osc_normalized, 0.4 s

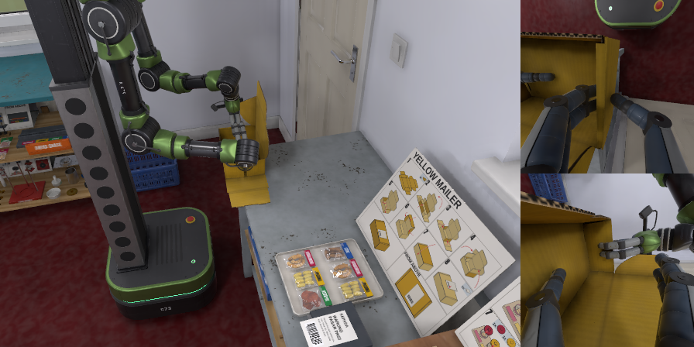R 402 -124 83, 1 98 -17, -1 17 98, 126, tips 0 -70 148, 12 74 146, -12 74 146. L 405 4 51, 6 -25 -97, 6 97 -25, 9, tips 0 13 143, 12 -13 145, -12 -13 145. Base. Camera 274 -1394 977, 12 77 -63, 98 -18 -3

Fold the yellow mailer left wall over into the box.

[-0.003, 0.000, 0.001, 0.000, 0.000, 0.000, -1.00, 0.000, 0.000, 0.000, 0.000, 0.000, 0.000, 0.000, 0.000, 0.000, 0.013, 0.106, 0.150, -0.007, -0.072, -0.034, 0.50, 0.000, 0.073, 0.016, 0.000, -0.059, 0.008, 0.000, -0.057, 0.006, 0.000, 0.000, 0.000]
